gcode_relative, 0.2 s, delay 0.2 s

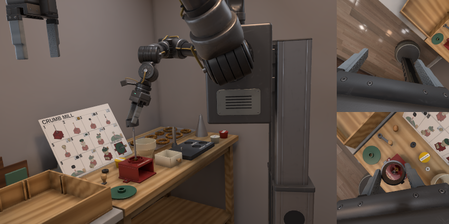R 479 -191 255, 35 26 -90, 59 -81 0, 55. L 462 429 546, 0 0 -100, 0 -100 0, 110. Base. Camera 57 1052 539, 20 -96 -20, -98 -19 -6

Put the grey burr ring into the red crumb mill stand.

T1 G91 G1 X-1.8 Y0.9 Z-24.3 A0.5 B0.9 C0.2 S44.9
